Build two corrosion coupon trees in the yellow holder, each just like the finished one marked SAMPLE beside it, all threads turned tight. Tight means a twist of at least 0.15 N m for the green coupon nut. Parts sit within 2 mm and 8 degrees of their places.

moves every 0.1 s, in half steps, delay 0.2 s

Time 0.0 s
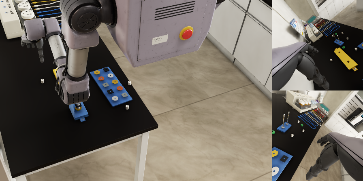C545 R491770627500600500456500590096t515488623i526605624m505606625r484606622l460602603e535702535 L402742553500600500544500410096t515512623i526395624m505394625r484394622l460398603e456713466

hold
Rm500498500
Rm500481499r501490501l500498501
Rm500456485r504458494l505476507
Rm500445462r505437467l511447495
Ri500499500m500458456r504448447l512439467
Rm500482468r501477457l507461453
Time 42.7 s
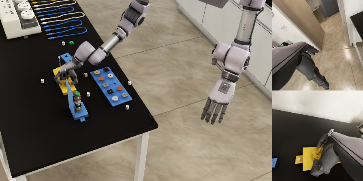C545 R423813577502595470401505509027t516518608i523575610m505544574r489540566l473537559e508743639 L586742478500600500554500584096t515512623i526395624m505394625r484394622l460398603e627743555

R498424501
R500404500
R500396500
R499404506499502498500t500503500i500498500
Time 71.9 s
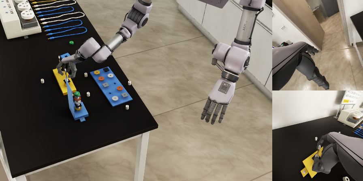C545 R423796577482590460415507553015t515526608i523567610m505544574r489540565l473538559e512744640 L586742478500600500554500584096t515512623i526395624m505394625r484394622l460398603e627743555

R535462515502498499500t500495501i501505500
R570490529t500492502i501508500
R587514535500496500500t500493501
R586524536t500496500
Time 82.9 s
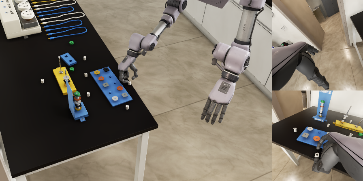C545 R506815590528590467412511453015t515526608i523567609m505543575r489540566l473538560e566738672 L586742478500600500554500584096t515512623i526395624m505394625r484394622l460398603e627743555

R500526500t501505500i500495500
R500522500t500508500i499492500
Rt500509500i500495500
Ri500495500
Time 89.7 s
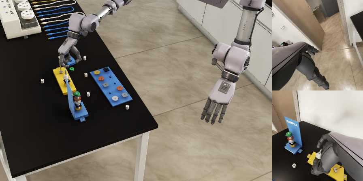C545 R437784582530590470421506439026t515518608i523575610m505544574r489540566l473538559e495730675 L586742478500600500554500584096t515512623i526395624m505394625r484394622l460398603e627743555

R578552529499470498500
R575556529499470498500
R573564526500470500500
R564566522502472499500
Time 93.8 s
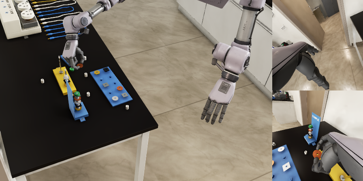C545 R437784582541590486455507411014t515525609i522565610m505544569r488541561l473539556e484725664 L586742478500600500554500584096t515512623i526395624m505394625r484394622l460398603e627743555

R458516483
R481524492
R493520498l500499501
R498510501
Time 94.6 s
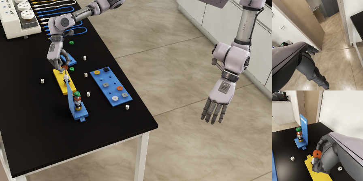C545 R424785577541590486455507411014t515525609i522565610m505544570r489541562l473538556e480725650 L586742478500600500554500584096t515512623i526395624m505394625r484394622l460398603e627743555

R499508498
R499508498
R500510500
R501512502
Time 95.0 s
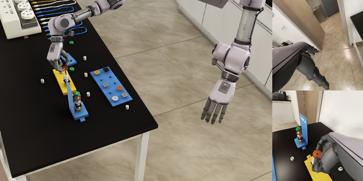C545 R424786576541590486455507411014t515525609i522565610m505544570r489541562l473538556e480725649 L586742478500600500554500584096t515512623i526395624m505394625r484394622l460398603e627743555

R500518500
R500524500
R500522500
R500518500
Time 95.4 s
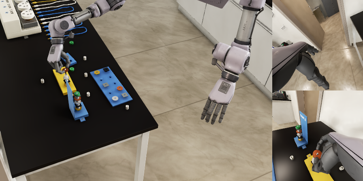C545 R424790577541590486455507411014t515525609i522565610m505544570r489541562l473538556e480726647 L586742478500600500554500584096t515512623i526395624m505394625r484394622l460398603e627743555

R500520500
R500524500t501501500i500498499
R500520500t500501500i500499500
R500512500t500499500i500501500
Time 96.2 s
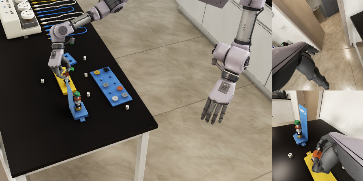C545 R424797577541590486455507411016t515524609i523566610m505544570r489541562l473538556e480726643 L586742478500600500554500584096t515512623i526395624m505394625r484394622l460398603e627743555

Rt500493500i501509500m500500503r500499503l500500502
Rt500497500m500500503r500500502l500500502
hold
R500496500r500500501
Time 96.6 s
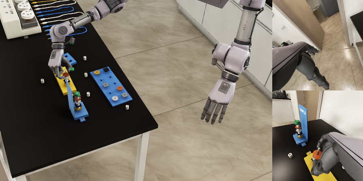C545 R424797577541590486455507411028t515517609i523575610m505544573r489540565l473538559e480726643 L586742478500600500554500584096t515512623i526395624m505394625r484394622l460398603e627743555

R500476500i500500499
R498454501
R498446501
R506450498t500503499i500498500
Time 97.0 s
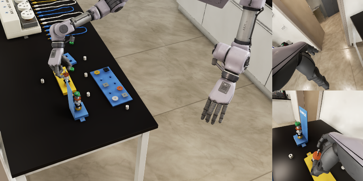C545 R424791577541590486455507411027t515517609i524576609m505544574r489540566l473538559e480726646 L587742478500600500554500584096t515512623i526395624m505394625r484394622l460398603e627743555

R539468484502498499500t500506499i499495500
R574492471502494499500
R593510463500494497500t500504500i499495500
R593516463499494498500i500495500
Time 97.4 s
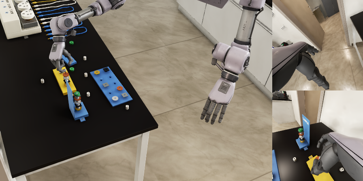C545 R432785574541590488456508410021t515522608i523572609m505544574r489540566l473538559e484728653 L586742478500600500554500584096t515512623i526395624m505394625r484394622l460398603e627743555

R589518464500494500500
R589522464502494499500t500501500i500498500
R592524464502494499500t500498500
R592526464502494499500t500501499i500497499m500500498r500500498l500500499
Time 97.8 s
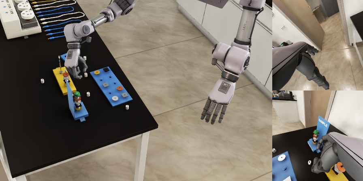C545 R452789566542590490460508409016t516524608i523567609m505544574r489540566l473538559e496737652 L586742478500600500554500584096t515512623i526395624m505394625r484394622l460398603e627743555

R588528465502496499500t500501500i500500501m500499500r500500501l500500501
R588528465500496500500i500499500m500499500r500500501l500499500
R589528464500494500500t500501501i500502501m500500501r500500501l500500501
R590532465502494499500t500501500i500501500
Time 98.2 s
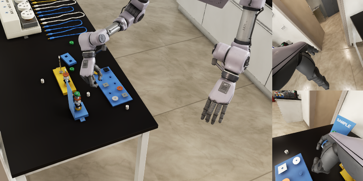C545 R474795557543590492464509407015t516525608i523566610m505543574r489540566l473537560e512744646 L586742478500600500554500584096t515512623i526395624m505394625r484394622l460398603e627743555

R588534465503494500500
R586538466503494500500
R586542466500494500500
R580546469500494500500
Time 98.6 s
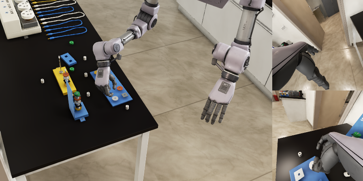C545 R491802551543590495467510406015t516526608i523567610m505543574r489540566l473538560e529747637 L586742478500600500554500584096t515512623i526395624m505394625r484394622l460398603e627743555

R556546477
R536542484502496499500
R515530493
R503520497
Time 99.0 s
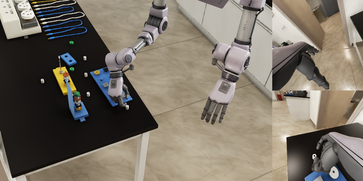C545 R504812545544590497471511405015t516526608i523567610m505543574r489540566l473538560e538747631 L587742478500600500554500584096t515512623i526395624m505394625r484394622l460398603e627743555

R501512502
hold
hold
hold
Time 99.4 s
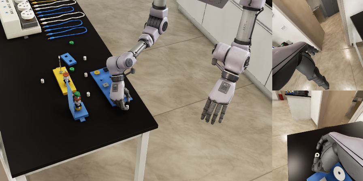C545 R505815545544590497471511405015t516526608i523567610m505543574r489540566l473538560e538747630 L586742478500600500554500584096t515512623i526395624m505394625r484394622l460398603e627743555

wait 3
R500512500
R500524500t500502500i500498500
R500526500t500505500i500495500
R499520498t500508500i500494500
R500512500t500509500i500495500
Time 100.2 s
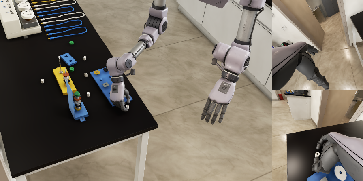C545 R505818545544590497471511405013t516526608i523566610m505543574r489540566l473538560e537747629 L586742478500600500554500584096t515512623i526395624m505394625r484394622l460398603e627743555

Ri500495500
Rt500499500i500495500
Rt500495499i500498499l500500499
Rt501499498i500497497m500500497r500500497l500500497
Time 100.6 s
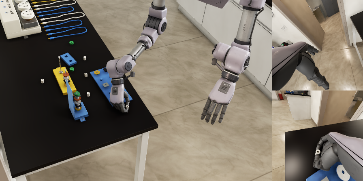C545 R504820545544590497471511405002t515535609i522560610m505543574r489540566l473538560e537747629 L586742478500600500554500584096t515512623i526395624m505394625r484394622l460398603e627743555

Ri500499498
Rt501504499i500496499m500500497r500500497
Rt500504500m500500497r500500497l500500498
R500498500m500500497r500500497l500500498
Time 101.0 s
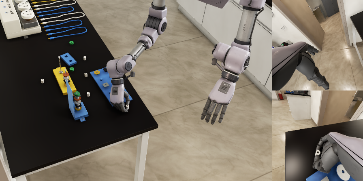C545 R505820545544590497471511405004t516532607i522558608m505543572r489540564l473538557e537747629 L586742478500600500554500584096t515512623i526395624m505394625r484394622l460398603e627743555

R500488500i500496498m500500497r500500497l500500498
R496474501t500504499m500500497r500500497l500500498
R472454510i499495498m500500497r500501498l500501498
R445438521498500501500r500501498
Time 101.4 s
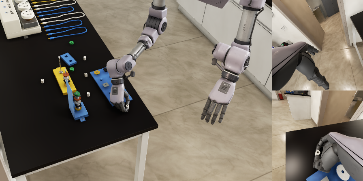C545 R505818545544590497471511405003t516532608i522557609m505543568r489540560l473538555e537747630 L586742478500600500554500584096t515512623i526395624m505394625r484394622l460398603e627743555

R427438528m500501498r500501499l500501498
R420446531
R416454532
R411456533
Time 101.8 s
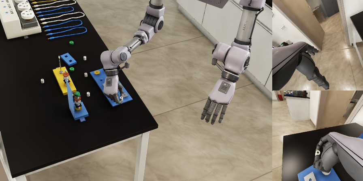C545 R492806550543590496471510405003t515532608i522557610m505544565r488541558l473539553e527747637 L586742478500600500554500584096t515512623i526395624m505394625r484394622l460398603e627743555

R411458533
R411462533
R411464536
R410464535
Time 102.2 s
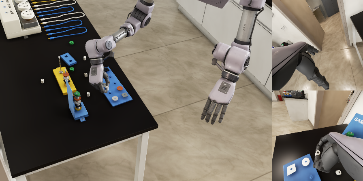C545 R473797557543590497471510405003t515532608i522557610m505545565r488541558l473539552e509743643 L586742478500600500554500584096t515512623i526395624m505394625r484394622l460398603e627743555

R408466536497500500500
R408468536
R408470536
R410472535
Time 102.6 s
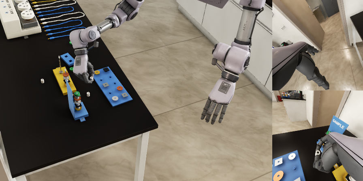C545 R454789565544590496471509405003t515532608i522557610m505545565r488541558l473539552e493735648 L586742478500600500554500584096t515512623i526395624m505394625r484394622l460398603e627743555

R408474536
R411476536
R427486528
R445498521
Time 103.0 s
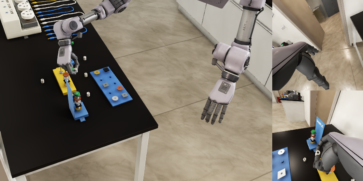C545 R433783573544590495471509405003t515532608i522557610m505545565r488541558l473539552e480726647 L586742478500600500554500584096t515512623i526395624m505394625r484394622l460398603e627743555

R470508511
R493514503
hold
R500504500
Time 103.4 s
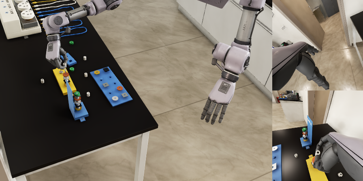C545 R424783577544590495471509405003t515532608i522557610m505545565r488541558l473539552e476722642 L586742478500600500554500584096t515512623i526395624m505394625r484394622l460398603e627743555

hold
R500500500
hold
R500504500497500500500
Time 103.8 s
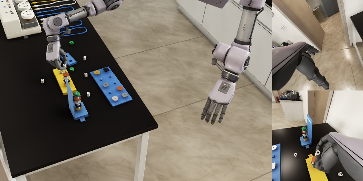C545 R424784577544590495471509405003t515532608i522557610m505545565r488541558l473539552e476722642 L586742478500600500554500584096t515512623i526395624m505394625r484394622l460398603e627743555

R500504500496500501500
R500506500
R500508500
R502510499
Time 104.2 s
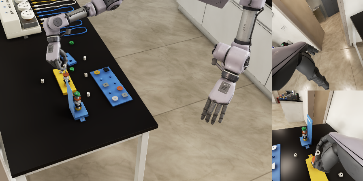C545 R424784577543590494471507405003t515532608i522557610m505545565r488541558l473539552e476722642 L586742478500600500554500584096t515512623i526395624m505394625r484394622l460398603e627743555

R500512500
R500520500
R500522500
R500520500
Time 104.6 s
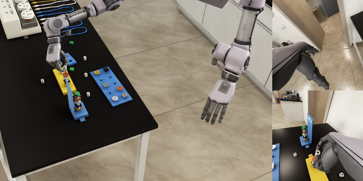C545 R424787577543590494471507405003t515532608i522557610m505545565r488541558l473539552e477722640 L586742478500600500554500584096t515512623i526395624m505394625r484394622l460398603e627743555

R500516500
R500518500
R500522500t501503499i499497498r500501500l500501500
R500520500t501501500i500499500
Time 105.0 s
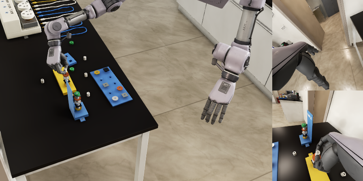C545 R424792577543590494471507404003t515532608i522557610m505545565r488541558l473539552e477722637 L586742478500600500554500584096t515512623i526395624m505394625r484394622l460398603e627743555

R500512500t500499500i500501500r500499500l500499500
R500506500r500499500l500499500
Rt500499500i500501500
Rt500499500i500501500
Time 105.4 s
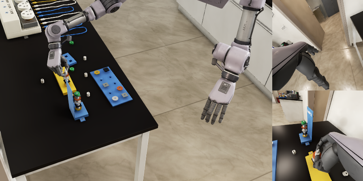C545 R424795577543590494471507404005t515531609i522558610m505545565r488541558l473539552e476722635 L586742478500600500554500584096t515512623i526395624m505394625r484394622l460398603e627743555

Rt500496500i500503500
Rt500493500i501508499m500499503r500500502l500500502
Ri501508500m500499505r500499505l500499505
Rt500498500m500500506r500499506
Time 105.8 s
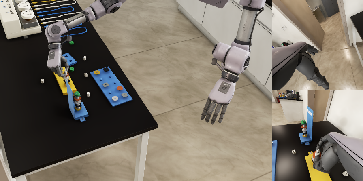C545 R424795577543590494471507405008t515529609i522560610m505544565r488541558l473539552e476722635 L586742478500600500554500584096t515512623i526395624m505394625r484394622l460398603e627743555

R500496500m500500506r500499505l500499505
R500476500r500500503
R500454500m500500503r500500502
R500452500
